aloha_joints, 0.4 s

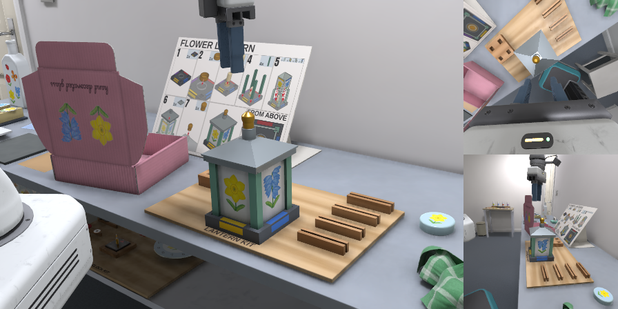R joints 39 14 113 0 53 22, 412 -284 315, 0 0 -100, -88 -48 0, 40. Torso joints 518. Base. Camera -460 -426 488, 92 16 -35, 15 -99 -6
[0.681, 0.248, 1.971, 0.003, 0.923, 0.388, 0.36, 0.518, 0.000, 0.000, 0.000]

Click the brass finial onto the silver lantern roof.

done
